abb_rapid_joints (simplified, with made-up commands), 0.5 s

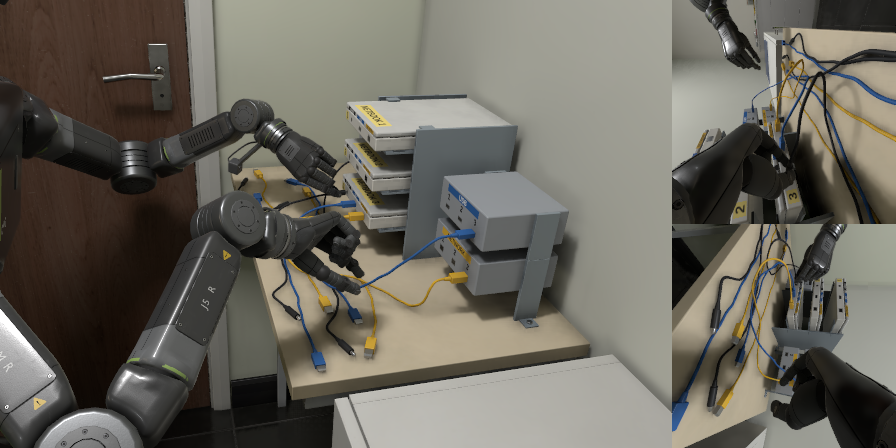R joints 58 48 -41 123 33 -65 -21, 581 -193 108, 73 -31 -62, 44 89 7, 12, tips 15 27 125, 15 66 125, 6 43 74, -10 40 66, -21 39 59. L joints 55 34 -26 95 70 -58 -81, 655 163 82, 79 -8 -60, 3 100 -9, 0, tips 16 -37 124, 16 -56 125, 6 -45 63, -10 -42 56, -22 -42 51. Torso joints 164. Base. Camera 330 -893 576, 27 85 -46, 96 -28 4
T_ROB_R: MoveAbsJ [58.1,48.1,-41.3,123.0,33.5,-64.8,-21.3], v10, fine, tool0;
T_ROB_R: g_MoveTo 12.1;
T_ROB_R: Set_thumb [14.7,27.4,124.5];
T_ROB_R: Set_index [15.5,65.8,125.4];
T_ROB_R: Set_middle [5.8,43.2,73.9];
T_ROB_R: Set_ring [-9.9,40.5,66.3];
T_ROB_R: Set_little [-21.1,39.2,59.2];
T_ROB_L: MoveAbsJ [54.6,33.9,-26.0,95.2,70.1,-58.0,-80.5], v10, fine, tool0;
T_ROB_L: g_MoveTo 0.0;
T_ROB_L: Set_thumb [16.1,-36.7,123.8];
T_ROB_L: Set_index [16.0,-56.1,124.9];
T_ROB_L: Set_middle [6.4,-45.3,62.9];
T_ROB_L: Set_ring [-10.4,-42.5,55.7];
T_ROB_L: Set_little [-22.0,-41.9,50.9];
Set_torso [164.3];
Set_base [0.0,0.0,0.0];

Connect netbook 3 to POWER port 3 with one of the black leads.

T_ROB_R: MoveAbsJ [58.2,47.9,-41.4,122.7,33.5,-64.7,-21.5], v10, fine, tool0;
T_ROB_R: g_MoveTo 12.3;
T_ROB_R: Set_thumb [14.8,27.4,124.5];
T_ROB_R: Set_index [15.3,66.2,125.4];
T_ROB_R: Set_middle [5.7,43.1,73.9];
T_ROB_R: Set_ring [-9.9,40.4,65.6];
T_ROB_R: Set_little [-21.5,39.2,58.9];
T_ROB_L: MoveAbsJ [56.0,32.9,-26.3,92.1,70.7,-57.8,-82.5], v30, fine, tool0;
T_ROB_L: Set_thumb [16.9,-55.4,116.6];
T_ROB_L: Set_index [18.9,-37.5,116.9];
T_ROB_L: Set_middle [6.3,-45.3,62.9];
T_ROB_L: Set_ring [-10.6,-42.4,55.8];
T_ROB_L: Set_little [-21.6,-41.9,50.7];
